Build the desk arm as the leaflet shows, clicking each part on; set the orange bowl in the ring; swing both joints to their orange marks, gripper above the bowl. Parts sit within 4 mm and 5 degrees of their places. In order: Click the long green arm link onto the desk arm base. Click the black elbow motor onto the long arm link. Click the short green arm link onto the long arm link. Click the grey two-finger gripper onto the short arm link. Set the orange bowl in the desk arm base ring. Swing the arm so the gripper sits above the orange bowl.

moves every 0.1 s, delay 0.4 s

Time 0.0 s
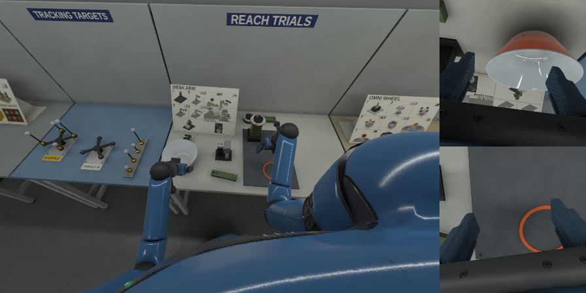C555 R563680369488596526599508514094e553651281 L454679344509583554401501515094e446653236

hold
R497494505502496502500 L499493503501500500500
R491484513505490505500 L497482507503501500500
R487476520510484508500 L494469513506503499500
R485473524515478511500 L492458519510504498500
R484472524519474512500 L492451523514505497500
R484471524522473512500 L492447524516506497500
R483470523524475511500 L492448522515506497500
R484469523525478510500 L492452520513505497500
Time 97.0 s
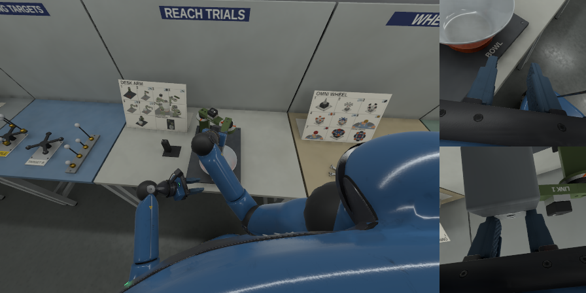C555 R503641367526563573406501533039e531650276 L479676318575557532539500408040e446653221

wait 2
R500490500
R502480500
R510475499
R521475499
R536479499
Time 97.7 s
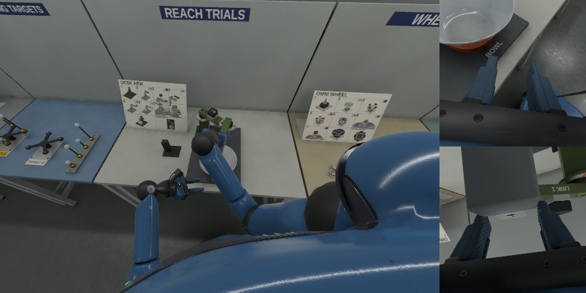C555 R503640367526563573406501533062e531650276 L479676318575557532539500408040e446653221

R549483498
R552487497
R548489497
R537491498
R525494499
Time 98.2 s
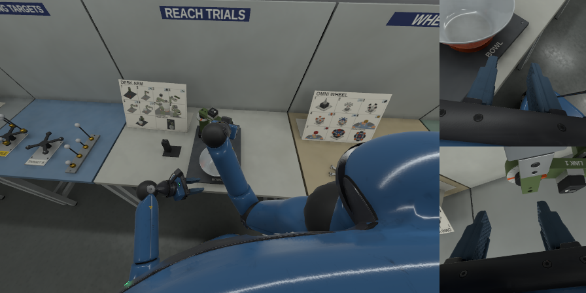C555 R515628367526563573406500533062e531649280 L479676318575557532539500408040e446653221

R512497499
hold
hold
hold
hold
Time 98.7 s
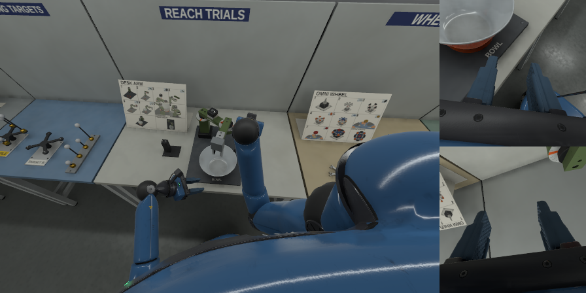C555 R535623366526563573406500533062e538651279 L479676318575557532539500408040e446653221

hold
hold
R500500501
hold
hold
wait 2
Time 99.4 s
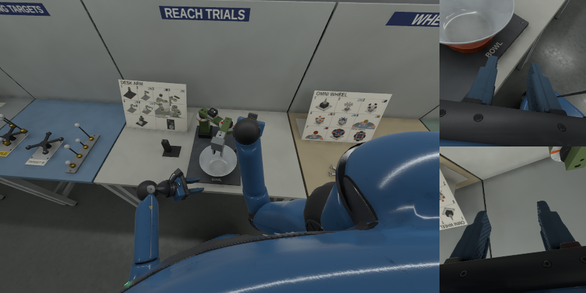C555 R535623365526563573406500533062e539651279 L479676318575557532539500408040e446653221

hold
hold
hold
hold
hold
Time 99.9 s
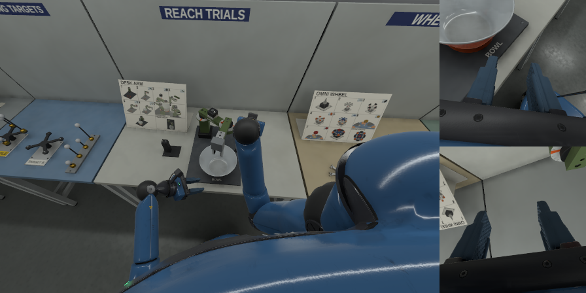C555 R535623366526563573406500533062e539651279 L479676318575557532539500408040e446653221

hold
hold
hold
hold
hold
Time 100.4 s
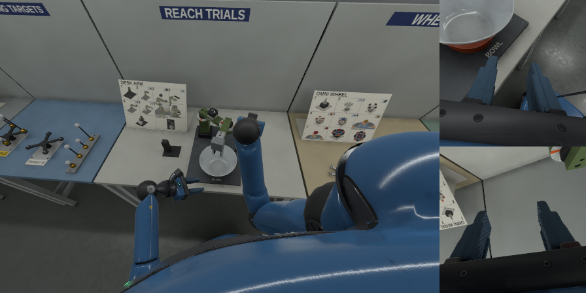C555 R535623366526563573406500533062e539651279 L479676318575557532539500408040e446653221

done
